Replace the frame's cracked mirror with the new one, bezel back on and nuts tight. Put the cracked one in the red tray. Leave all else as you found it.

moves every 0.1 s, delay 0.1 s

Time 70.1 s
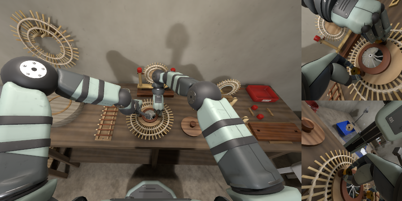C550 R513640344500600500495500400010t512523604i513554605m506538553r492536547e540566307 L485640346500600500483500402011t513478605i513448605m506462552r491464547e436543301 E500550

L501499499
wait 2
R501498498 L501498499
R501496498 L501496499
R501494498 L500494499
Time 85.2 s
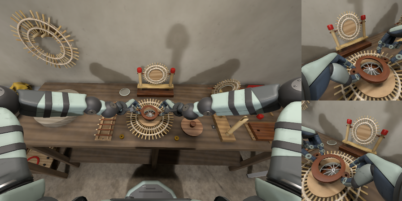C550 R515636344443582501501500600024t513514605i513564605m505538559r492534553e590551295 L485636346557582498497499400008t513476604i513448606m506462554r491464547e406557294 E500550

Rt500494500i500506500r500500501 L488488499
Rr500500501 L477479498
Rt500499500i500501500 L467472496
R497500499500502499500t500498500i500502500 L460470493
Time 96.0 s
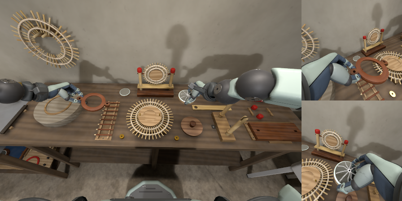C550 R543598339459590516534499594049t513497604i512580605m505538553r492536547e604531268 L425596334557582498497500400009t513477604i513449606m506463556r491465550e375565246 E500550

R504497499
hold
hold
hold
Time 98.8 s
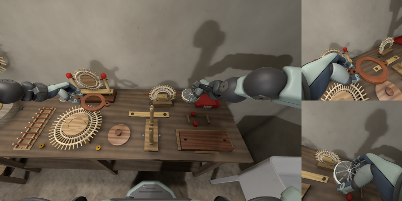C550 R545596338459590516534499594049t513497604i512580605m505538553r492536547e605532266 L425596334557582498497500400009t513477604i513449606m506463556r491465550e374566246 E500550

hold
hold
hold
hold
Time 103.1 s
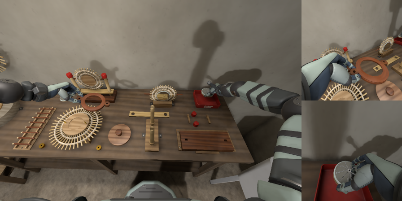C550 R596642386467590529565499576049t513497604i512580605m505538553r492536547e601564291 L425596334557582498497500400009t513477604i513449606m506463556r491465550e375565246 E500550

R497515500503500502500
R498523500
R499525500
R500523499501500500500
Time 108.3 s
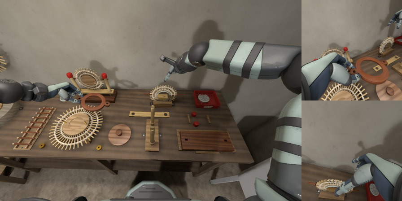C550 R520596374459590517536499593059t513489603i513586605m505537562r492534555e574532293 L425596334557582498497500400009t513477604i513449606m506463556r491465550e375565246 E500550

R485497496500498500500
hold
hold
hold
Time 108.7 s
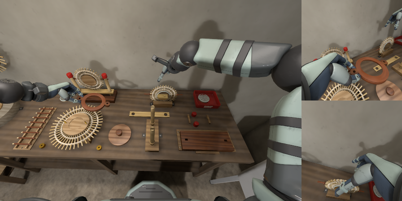C550 R516596373459590516535499594059t513489603i513586605m505537562r492534555e571532293 L426596334557582498497500400009t513477604i513449606m506463556r491465550e375565246 E500550

hold
hold
R502500499
hold
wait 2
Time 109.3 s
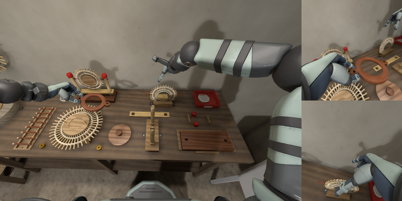C550 R516596373459590516535499594060t513489603i513587605m505537562r492534555e571532293 L426596334557582498497500400009t513477604i513449606m506463556r491465550e375565246 E500550

R501497494
R501494488
R501490482
R501488478
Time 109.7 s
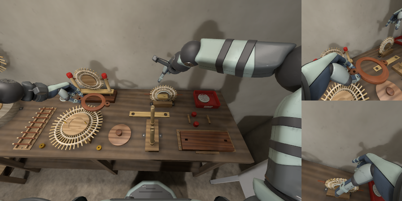C550 R516595370459590516535499594060t513489603i513587605m505537562r492534555e573530291 L426596334557582498497500400009t513477604i513449606m506463556r491465550e375565245 E500550

R502490480
R501493486
R501497492
R501498497
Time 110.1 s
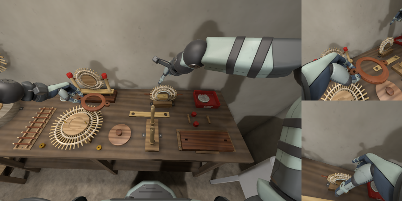C550 R516591364459590517535498594060t512489603i513587605m505537562r492534555e575527289 L425596334557582498497500400009t513477604i513449606m506463556r491465550e375565246 E500550

hold
hold
R501499498
hold
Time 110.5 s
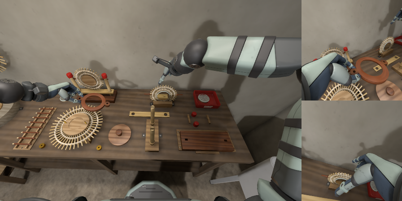C550 R516591363459590516535499594060t512489603i513587604m505537562r492534555e575527288 L425597334557582498497500400009t513477604i513449606m506463556r491465550e375565246 E500550

hold
hold
B500501500
B500505500
B500511500
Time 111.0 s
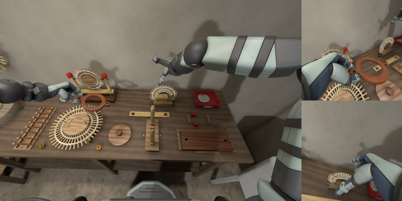C550 R516591363459590516535499594060t512489603i513587604m505537562r492534555e574527288 L425596334557582498497500400009t513477604i513449606m506463556r491465550e374565246 E500550

B500517500
B500522500
B500527500
B500532500
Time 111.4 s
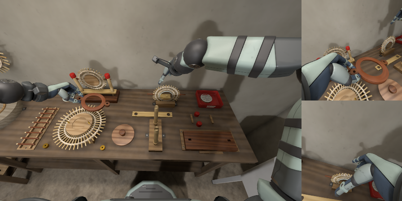C550 R516591363459590516535499594060t512489603i513587604m505537562r492534555e573527288 L425596334557582498497500400009t513477604i513449606m506463556r491465550e373565246 E500550

B500537500
B500542500
B500546500
B500550500
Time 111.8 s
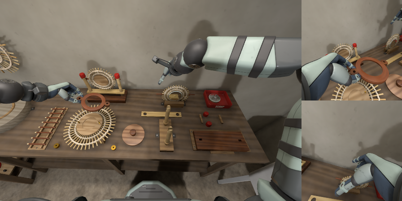C550 R515591363459590516535499594060t512489603i513587604m505537562r492534555e574527288 L425596334557582498497500400009t513477604i513449606m506463556r491465550e374565246 E500550

B500554500
B500557500
B500560500
B500562501
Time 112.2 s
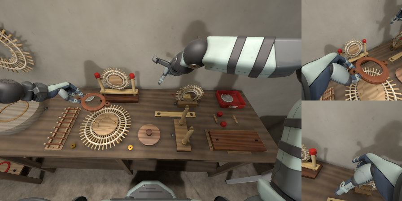C550 R516591363459590516535499594060t512489603i513587604m505537562r492534555e574527288 L425596334557582498497500400009t513477604i513449606m506463556r491465550e375565246 E500550

B500564501
B500565500
B500567500
B500567500
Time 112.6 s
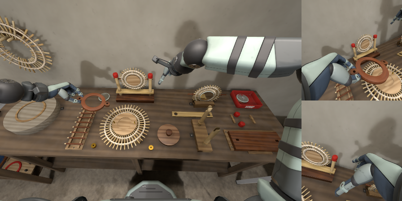C550 R516591363459590516535499594060t512489603i513587604m505537562r492534555e575527288 L425596334557582498497500400009t513477604i513449606m506463556r491465550e375565246 E500550

B500567500
B500566500
B499565500
B500564500
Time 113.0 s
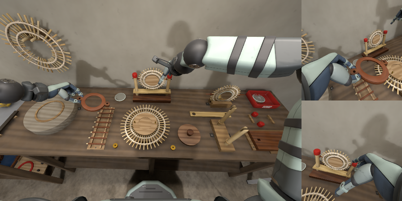C550 R516591363459590516535499594060t512489603i513587604m505537562r492534555e575527288 L426597334557582498497500400009t513477604i513449606m506463556r491465550e375565246 E500550

B500562500
B500559500
B500557500
B500554500
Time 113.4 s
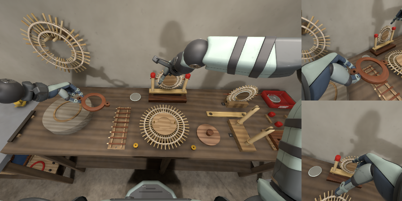C550 R516591363459590516535499594060t512489603i513587604m505537562r492534555e575527288 L426596334557582498497500400009t513477604i513449606m506463556r491465550e375565246 E500550

B500550501
B500546500
B500542500
B500537500
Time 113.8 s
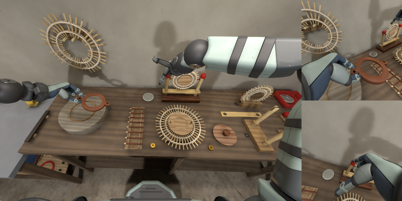C550 R516591363459590516535499594060t512489603i513587604m505537562r492534555e576527288 L426597334557582498497500400009t513477604i513449606m506463556r491465550e376565246 E500550

B500532500
B500526500
B500522500
B500516500
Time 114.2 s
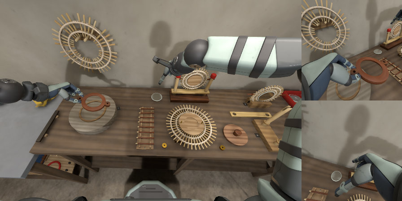C550 R516591363459590516535499594060t512489603i513587604m505537562r492534555e576527288 L426597334557582498497500400009t513477604i513449606m506463556r491465550e376565246 E500550

B500511500
hold
hold
hold
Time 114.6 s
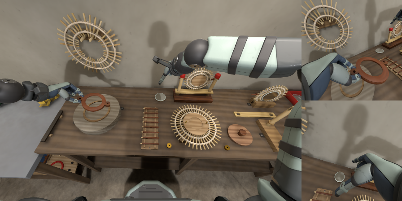C550 R516591363459590516535499594060t512489603i513587604m505537562r492534555e576527288 L426597334557582498497500400009t513477604i513449606m506463556r491465550e376565246 E500550

R502502506
R501505515
R501511527
R502516537
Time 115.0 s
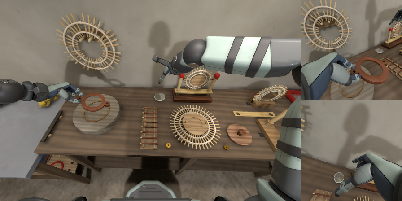C550 R516592368459590516535499594060t512489603i513587604m505537562r492534555e572530292 L425596334557582498497500400009t513477604i513449606m506463556r491465550e375565246 E500550

R504523541
R505529539
R504538531
R503544521
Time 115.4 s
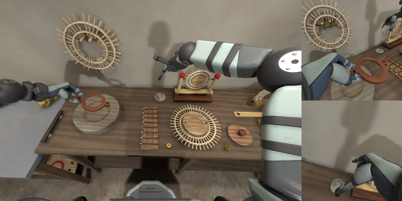C550 R517602383459590516535499594060t512489603i513587604m505537562r492534555e567538298 L426597334557582498497500400009t513477604i513449606m506463556r491465550e375565246 E500550

R502548511
R501550504
R501552500
R501551498
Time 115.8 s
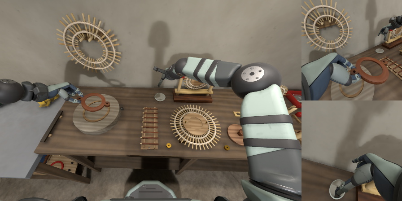C550 R518622390459590516535499594060t513489603i513587604m505537562r492534555e564550304 L426596334557582498497500400009t513477604i513449606m506463556r491465550e375566245 E500550

R501545498
R500536498
R501523499
R501514498
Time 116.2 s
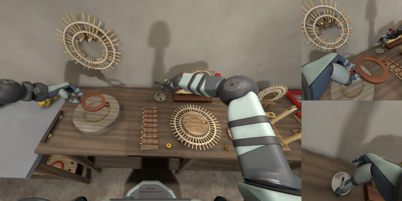C550 R518641390459590516535499594060t512489603i513587604m505537562r492534555e562562307 L426596334557582498497500400009t513477604i513449606m506463556r491465550e375565245 E500550

R501509499
R501507499
R501504499
hold
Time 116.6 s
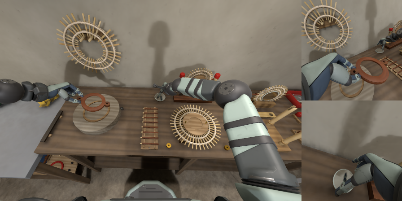C550 R518646390459590516535499594060t512489603i513587604m505537562r492534555e561566308 L426596334557582498497500400009t513477604i513449606m506463556r491465550e375566246 E500550

hold
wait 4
R500499498
hold
hold
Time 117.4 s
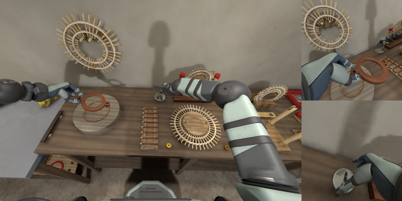C550 R517647390459590516535499594060t512489603i513587604m505537562r492534555e561566308 L426596334557582498497500400009t513477604i513449606m506463556r491465550e375565245 E500550

R501499499
R502500499
R503507499
R504515499
R504519499
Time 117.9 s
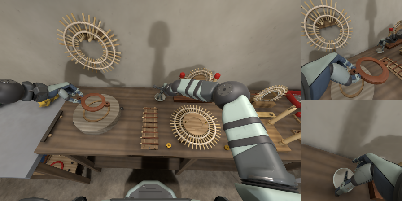C550 R518650390459590516535499594060t512489603i513587604m505537562r492534555e561568309 L426596334557582498497500400009t513477604i513449606m506463556r491465550e375565246 E500550

R503519499
R502517499
R502515498
R502508498
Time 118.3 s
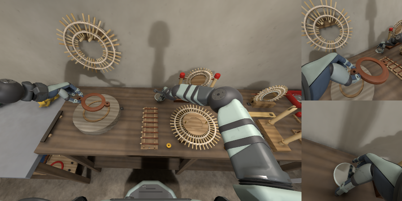C550 R519657390459590516535499594060t512489603i513587604m505537562r492534555e560573309 L426596334557582498497500400009t513477604i513449606m506463556r491465550e375565245 E500550

hold
R500499499
Rt500503502i500498501
Rt500507502i500495501
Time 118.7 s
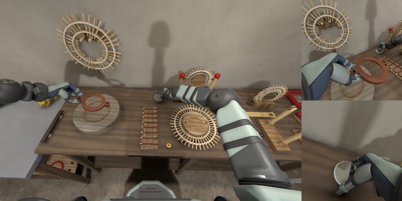C550 R519658390459590516535499594059t513490603i513587605m505537562r492534555e559575309 L426596334557582498497500400009t513477604i513449606m506463556r491465550e375566246 E500550

hold
Rt500504500i500495500
Rt500504500i500495500
Rt500502501i500498501
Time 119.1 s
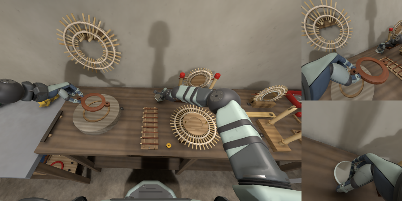C550 R519658390459590516535499594051t512496604i513581605m505537562r492534555e559575309 L426596334557582498497500400009t513477604i513449606m506463556r491465550e375565245 E500550

Rt500507502i500494502m500500498r500500499
Rt500509502i500492502m500500497r500500497
hold
Rm500500497
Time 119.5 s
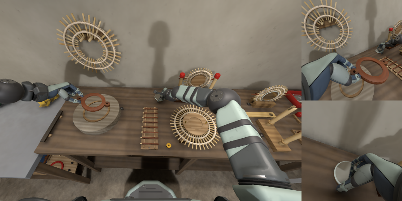C550 R519658390459590516535499594049t513497605i513581606m505537560r492534553e559575309 L426596334557582498497500400009t513477604i513449606m506463556r491465550e375565246 E500550

Rm500500497r500500498
Rt500507501r500500498
hold
Rm500500497r500500498
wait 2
R501500499m500501498r500501498
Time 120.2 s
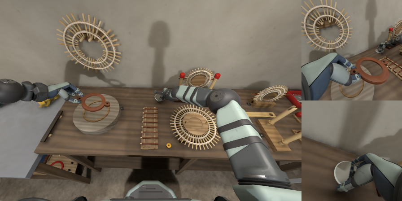C550 R519658390459590516535499594049t513497605i513581606m505537555r492534549e559575309 L426596334557582498497500400009t513477604i513449606m506463556r491465550e375565246 E500550

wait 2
R501495498
R501488498r500501499e505496500
R501477499e508488498
R502468499e505480499
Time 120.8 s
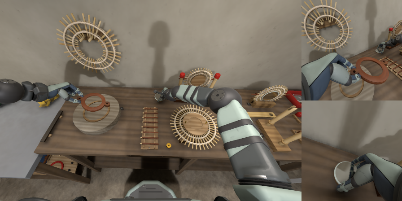C550 R518656390459590516535499594050t512497605i513581606m505538553r492535548e560573309 L426596334557582498497500400009t513477604i513449606m506463556r491465550e375565245 E500550

R501456499
R502449498
R505445492
R510447484
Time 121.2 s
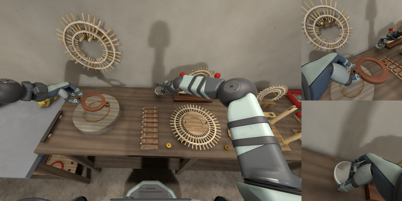C550 R519639390459590516535499594050t512497605i513581606m505538553r492536547e564561307 L426596334557582498497500400009t513477604i513449606m506463556r491465550e375565245 E500550

R516454473
R521463463
R524470457
R525473456e538477474
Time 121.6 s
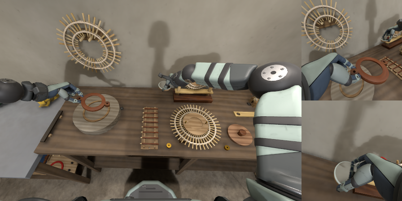C550 R524620379459590517535499594050t512497605i513581606m505538553r492536547e574545300 L426596334557582498497500400009t513477604i513449606m506463556r491465550e375565245 E500550

R525474455
R525474455
R526475455
R526475455
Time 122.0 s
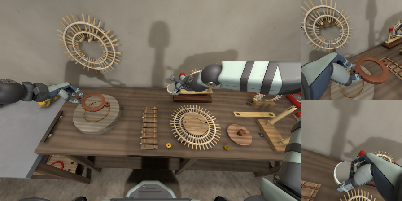C550 R535608359459590517535498594050t512497605i513581606m505538553r492536547e594534283 L425597334557582498497500400009t513477604i513449606m506463556r491465550e375566246 E500550

R524475457
R522477460
R517483470
R511490481
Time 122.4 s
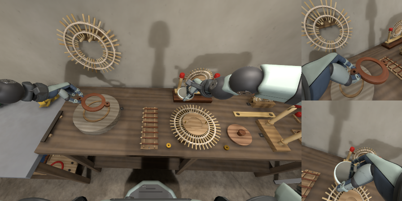C550 R544599344459590517535498594050t512497605i513581606m505538553r492536547e603531271 L425597334557582498497500400009t513477604i513449606m506463556r491465550e375566246 E500550

R506495491
R502498496
hold
R501498499
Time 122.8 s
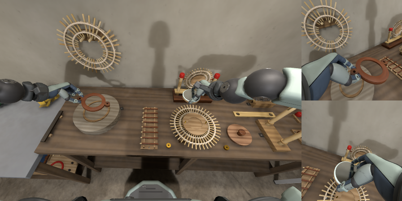C550 R547597338459590516535499594050t512497605i513581606m505538553r492536547e606531265 L425597334557582498497500400009t513477604i513449606m506463556r491465550e375565246 E500550

hold
hold
hold
B499494500
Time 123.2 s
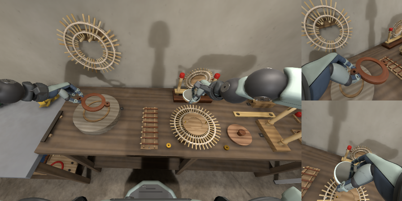C550 R547596338459590516535499594050t512497605i513581606m505538553r492536547e606531265 L425597334557582498497500400009t513477604i513449606m506463556r491465550e375565246 E500550

B497482500
R503500498500500501500 B495468500
B493456500
B491447499
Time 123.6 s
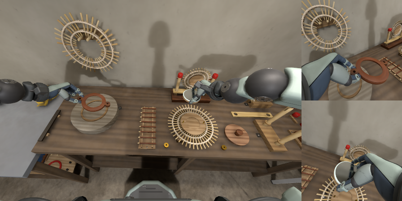C550 R548596338460590516535499594050t512497605i513581606m505538553r492536547e610532264 L427597334558581498497499400009t513477604i513449606m506463556r491465550e378565246 E500550

B490440499
R500499499 B490437500
B490436500
B490439500
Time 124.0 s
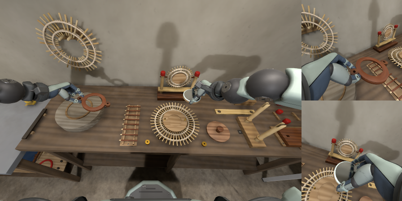C550 R547597338459590516535499594050t512497605i513581606m505538553r492536547e606532265 L426596334557582498497500400009t513477604i513449606m506463556r491465550e374565246 E500550

B491444499
B493453499
B494463499
B496476500
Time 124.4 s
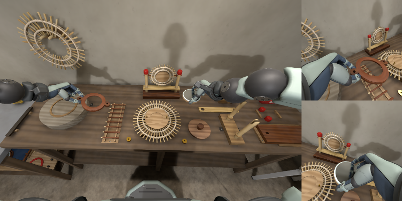C550 R546597338458590516535499594050t512497605i513581606m505538553r492536547e605532266 L425596334557582498497500400009t513477604i513449606m506463556r491465550e373566246 E500550

hold
hold
hold
hold
